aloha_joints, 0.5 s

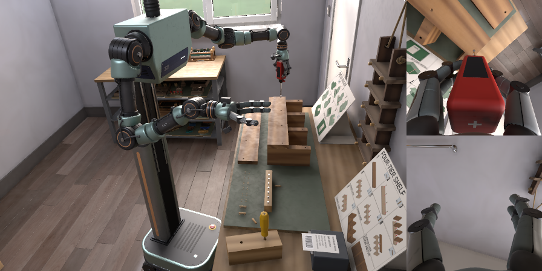R joints -5 14 128 0 -32 -82, 589 -267 1310, 100 2 1, -2 99 -11, 126, tips 0 -73 145, 12 71 147, -12 71 147. L joints 17 60 62 55 -91 -58, 426 670 1093, 0 1 -100, -83 56 1, 35, tips 0 26 145, 12 -26 146, -12 -26 146. Torso joints 931. Base. Camera 863 -1140 1784, -42 75 -51, 89 44 -10
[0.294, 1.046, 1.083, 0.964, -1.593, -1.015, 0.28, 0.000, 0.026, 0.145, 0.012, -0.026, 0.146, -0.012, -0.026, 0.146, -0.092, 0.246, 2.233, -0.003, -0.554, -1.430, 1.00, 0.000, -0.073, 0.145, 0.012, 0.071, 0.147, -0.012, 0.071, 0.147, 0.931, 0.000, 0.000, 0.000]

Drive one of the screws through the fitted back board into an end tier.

[0.310, 1.018, 1.046, 0.933, -1.578, -1.039, 0.16, 0.000, -0.007, 0.131, 0.012, 0.003, 0.134, -0.012, 0.002, 0.135, -0.086, 0.231, 2.229, 0.004, -0.557, -1.451, 1.00, 0.000, -0.073, 0.145, 0.012, 0.071, 0.147, -0.012, 0.071, 0.147, 0.931, 0.000, 0.000, 0.000]
